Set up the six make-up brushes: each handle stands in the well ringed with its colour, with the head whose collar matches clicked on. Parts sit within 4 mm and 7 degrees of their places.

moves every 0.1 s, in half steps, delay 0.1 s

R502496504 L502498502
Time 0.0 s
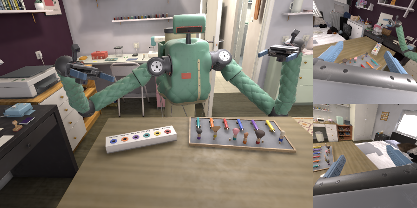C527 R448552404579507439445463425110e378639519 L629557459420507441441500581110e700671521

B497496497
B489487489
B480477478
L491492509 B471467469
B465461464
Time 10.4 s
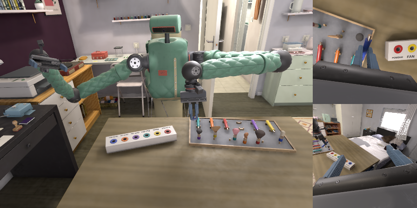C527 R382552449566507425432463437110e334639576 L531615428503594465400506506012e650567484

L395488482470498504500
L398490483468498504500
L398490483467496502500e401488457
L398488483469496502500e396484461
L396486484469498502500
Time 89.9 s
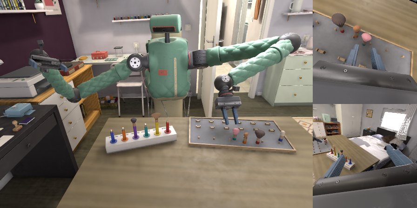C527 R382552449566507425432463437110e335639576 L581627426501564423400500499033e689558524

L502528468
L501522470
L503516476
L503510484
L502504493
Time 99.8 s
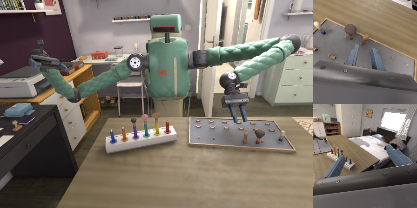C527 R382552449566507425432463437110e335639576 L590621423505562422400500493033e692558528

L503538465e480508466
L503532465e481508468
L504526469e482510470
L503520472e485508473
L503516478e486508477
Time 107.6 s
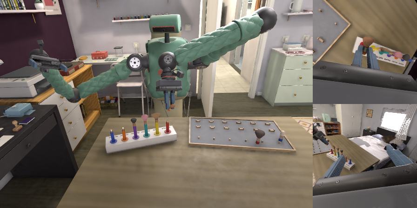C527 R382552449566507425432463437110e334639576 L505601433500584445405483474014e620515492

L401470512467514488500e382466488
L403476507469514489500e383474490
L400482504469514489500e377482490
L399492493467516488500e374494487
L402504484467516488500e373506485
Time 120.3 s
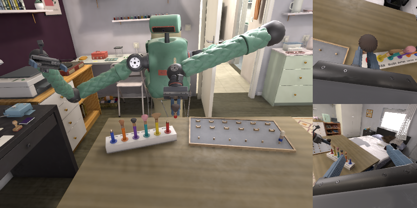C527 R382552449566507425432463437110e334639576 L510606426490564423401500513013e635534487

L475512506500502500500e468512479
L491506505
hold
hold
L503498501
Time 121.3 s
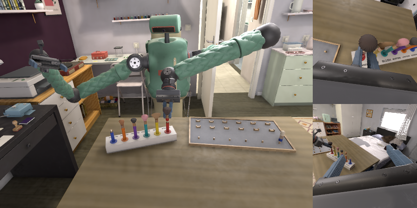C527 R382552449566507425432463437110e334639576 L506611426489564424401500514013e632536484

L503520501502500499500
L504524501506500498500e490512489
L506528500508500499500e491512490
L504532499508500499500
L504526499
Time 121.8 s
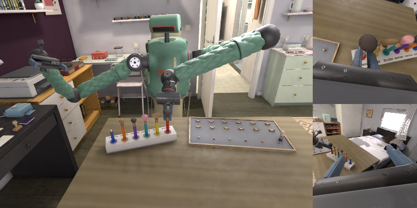C527 R382552450566507425432463437110e335639576 L507613426489564424401500514013e631538484

L504526499508500497500
hold
hold
L503516501506500498500
L503508501504500499500
L503502501502500499500
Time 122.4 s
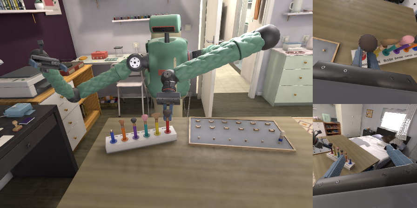C527 R382552449566507425432463437110e334639576 L506613426489564424401500514013e631538484

L501498502500500500510
L501498502500500500504
hold
L503496503
L503494503500500500510
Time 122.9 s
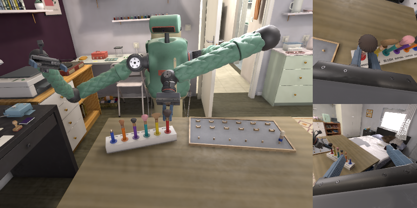C527 R382552449566507425432463437110e334639576 L506614426489564424401500514017e631538484

hold
hold
hold
L502498506
L504492520e496496499
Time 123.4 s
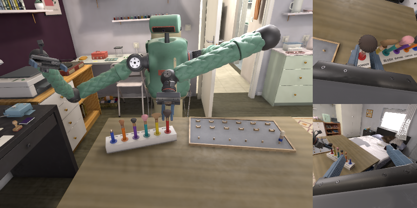C527 R382552449566507425432463437110e334639576 L506613427489564424401500514027e632538484

L508484535e499490504
L518472553498498501500e508482512
L531466561500496500500e521480520
L564474542500496500500e552492531
L597490512500494500506e580512539
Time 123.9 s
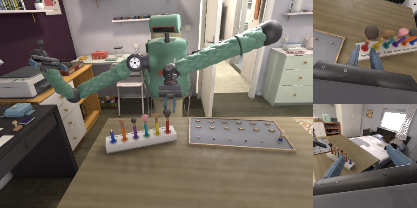C527 R382552450566507425432463437110e335639576 L514607438491564423401500512027e639533490

L614504494500494500500e590524544
L613508492498494501500e590526548
L609506493498494501500e587528551
L611506491500494500500e586532556
L611508491500494500500e583536559
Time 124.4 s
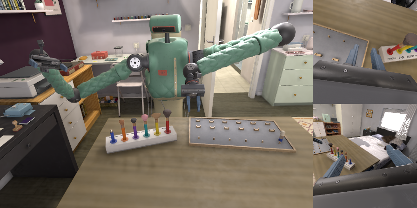C527 R382552450566507425432463437110e335639576 L547610436495563423400500506033e666539506

L613508490498492501500e579538560
L613508490498492501500e576540563
L614508489500494500500e571540569
L613510490499494498500e567544568
L612508488497494499500e563544570
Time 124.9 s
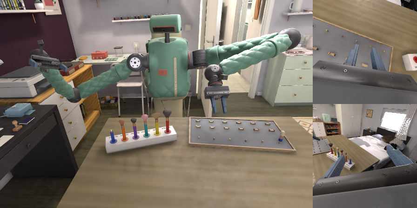C527 R382552449566507425432463437110e335639576 L574612433499562422400500501033e688550526

L610508489498494501500e557542572
L614508489500494500500e554544575
L614508489500492500500e549546572
L610508489498494501500e538548565
L606510490498494501500e538562563
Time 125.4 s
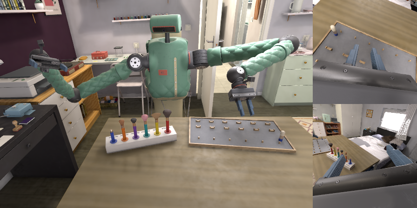C527 R382552450566507425432463437110e335639576 L607615429504562421400500495033e703563547

L606508490498494501500
L594508492499494498500
L575506492
L553506493500496500500
L535504497
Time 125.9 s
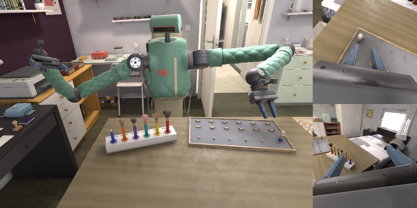C527 R382552450566507425432463437110e335639576 L627618427507561421400500491033e709574561

L515500499
hold
hold
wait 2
L502508493
L503520484
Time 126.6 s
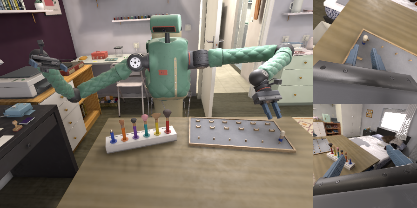C527 R382552449566507425432463437110e335639576 L629618426507561421400500490033e710575562

L504534473e489490468
L504542467e487492460
L503540465498500501500e487494460
L506534466e484494459
L504528469
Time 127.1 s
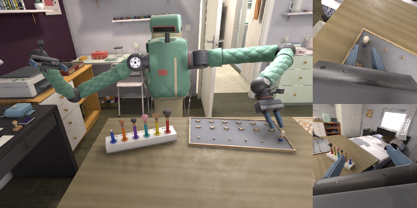C527 R382552449566507425432463437110e335639576 L629628418507561421400500491033e707574554

L503522472
L503516478
L505510484
L501504491
hold
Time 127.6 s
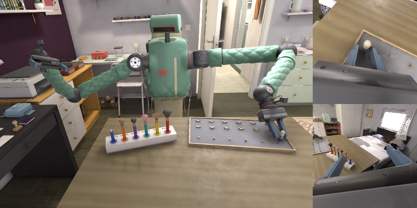C527 R382552449566507425432463437110e335639576 L630634411507561421400500490033e705574549

hold
L503496501500500500467
hold
L501498502
hold
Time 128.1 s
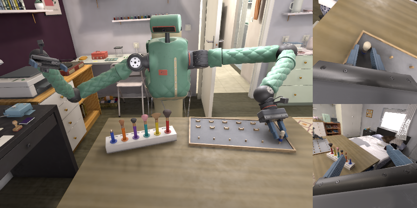C527 R382552449566507425432463437110e335639576 L630634411507561421400500491014e705574549

hold
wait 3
L501480502
L499460503
L478442503e491474486
L453434503e484464472
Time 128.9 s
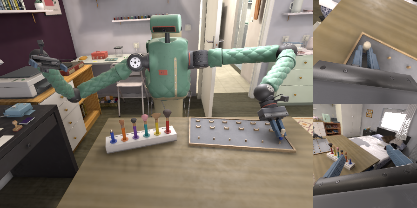C527 R382552449566507425432463437110e335639576 L629629411507561421400500490014e705571549

L425438502500502500500e474458452
L406452502e463462434
L398460502500502500500e457460428
L394466504e451458423
L392470504500502500500e446462421
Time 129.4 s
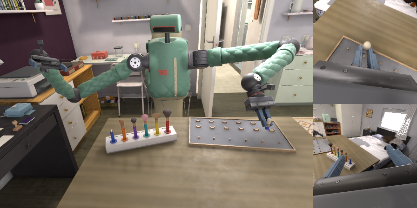C527 R382552449566507425432463437110e335639576 L606615411506561421400500492014e696560534

L394474504500502500500e443462422
L396478503500502500500e439464423
L396476503500502500500e435464425
L394478504498504501500e429466425
L394478504e425468426
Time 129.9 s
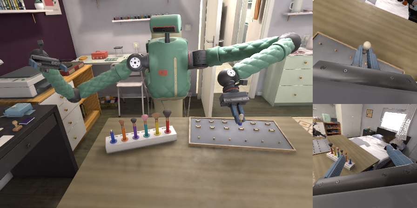C527 R382552449566507425432463437110e335639576 L573609411505561421400500494014e679550515

L396478505e422470429
L394476504501502502500e416472431
L396478503e413474434
L394478504500502500500e409476435
L394478505e408476440
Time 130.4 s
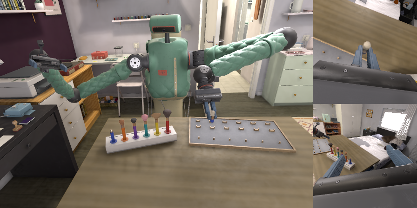C527 R382552449566507425432463437110e335639576 L544603412503561421400500496014e658541498

L394476504500504500500e406478445
L392476504e403480448
L394478504498502501500e399484449
L394478504498502501500e398488454
L392478504e395488457
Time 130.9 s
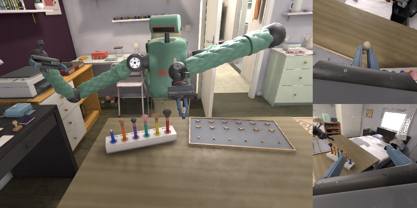C527 R382552449566507425432463437110e335639576 L514598412502561421400500498014e632535485

L396476503500502500500e397492462
L394476504e396492467
L394478504498504501500e396496471
L392478504e393498474
L394482504e391502477
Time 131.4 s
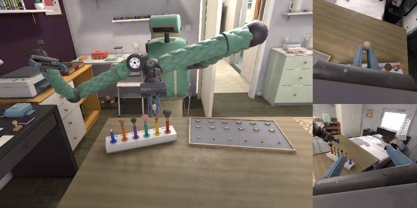C527 R382552449566507425432463437110e334639576 L487593413500561420400500500014e606531478

L394488505501502502500e392508479
L392496506e390514480
L394506504500502500500e387520483
L404524502498504501500e394530485
L413540504
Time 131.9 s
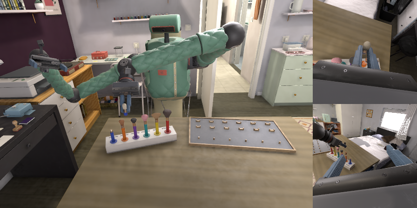C527 R382552449566507425432463437110e334639576 L458593413499561421400500501014e579533475

L438552504
L467554502
L486544502500502500500
L496528501
L501512502
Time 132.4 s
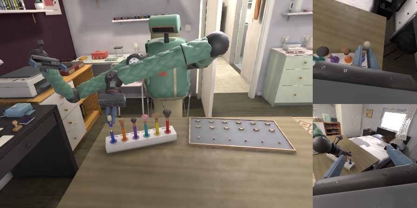C527 R382552449566507425432463437110e334638576 L445607413498561421400500503014e569541472

hold
hold
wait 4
L503496503
hold
hold
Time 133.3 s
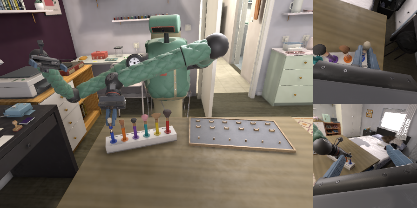C527 R382552449566507425432463437110e334638576 L445608413498561421400500503014e569541472

L503496501
hold
L503500501
L501508502
L501516502
L503518501e482516496
L503516501
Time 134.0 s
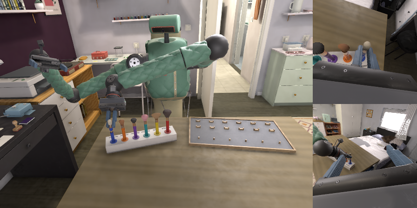C527 R382552449566507425432463437110e334638576 L445611413498561421400500503014e568543471

L504516501502500499500
L504522501506500498500
L504526499508500499500
L504524499
hold
